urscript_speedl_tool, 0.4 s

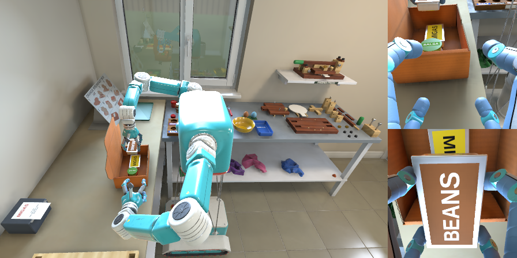R -302 752 875, 0 100 0, -76 0 64, 80, tips 0 -50 124, 42 0 123, 0 43 123, -46 0 123. L -221 754 593, -8 26 96, 72 -65 23, 80, tips 0 47 123, 46 0 123, 0 -46 123, -46 0 123. Base. Camera 877, 3 58 81, 100 -5 0

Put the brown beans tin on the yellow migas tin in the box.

speedl(in_tool([0.028, -0.029, 0.000, 0.00, 0.00, -0.09]), a=5) # right
rq_move(124) # right
set_thumb([0.000, 0.000, 0.000]) # right
set_index([0.000, 0.000, 0.000]) # right
set_middle([0.000, 0.002, 0.000]) # right
set_ring([0.000, 0.000, 0.000]) # right
speedl(in_tool([0.000, 0.000, 0.000, 0.00, 0.00, 0.00]), a=5) # left
rq_move(93) # left
set_thumb([0.000, 0.000, 0.000]) # left
set_index([0.000, 0.000, 0.000]) # left
set_middle([0.000, 0.000, 0.000]) # left
set_ring([0.000, 0.000, 0.000]) # left
set_base([0.000, 0.000, 0.000])
